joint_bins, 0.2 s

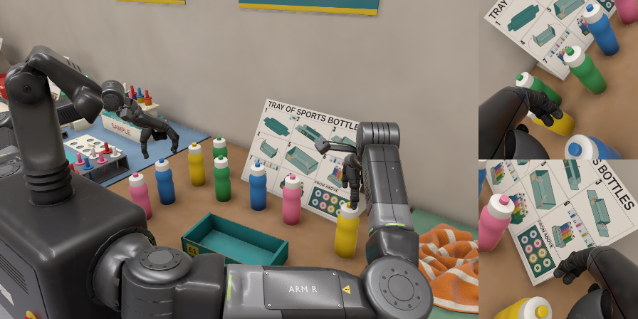R joints 81 53 -53 88 80 -78 -1, 575 -287 187, 0 0 -100, 86 51 0, 73, tips 15 3 125, 23 91 126, 6 91 126, -10 41 66, -21 39 60. L joints 99 73 -79 114 89 -67 13, 468 288 185, 0 0 -100, -88 48 0, 70, tips 15 -4 125, 23 -89 125, 6 -89 125, -10 -40 66, -21 -39 60. Torso joints 242. Base. Camera -174 -550 699, 68 56 -48, 61 -79 -4

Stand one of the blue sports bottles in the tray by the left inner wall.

128 128 128 128 128 128 128 194 128 128 128 128 128 128 128 128 128 128 128 128 128 128 128 122 129 126 130 123 135 129 130 128 122 128 128 135 128 128 134 128 128 128 128 128 128 128 128 128 128 128
